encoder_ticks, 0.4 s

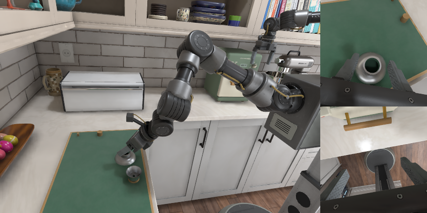R joints 158 -8 -136 87 -28 70 -162, 457 4 338, 0 0 -100, 0 -100 0, 110. L joints 150 57 77 103 62 -18 -26, 113 835 66, 38 55 -75, 82 -57 0, 61. Torso joints 706. Camera -456 883 532, 86 -26 -44, -25 -97 8
3850,1953,505,3035,1731,2842,203,110,3758,2694,2920,3216,2749,1841,1748,61,706

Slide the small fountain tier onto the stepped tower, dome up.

3850,1953,505,3035,1731,2842,203,110,3753,2718,2944,3211,2735,1822,1737,61,706
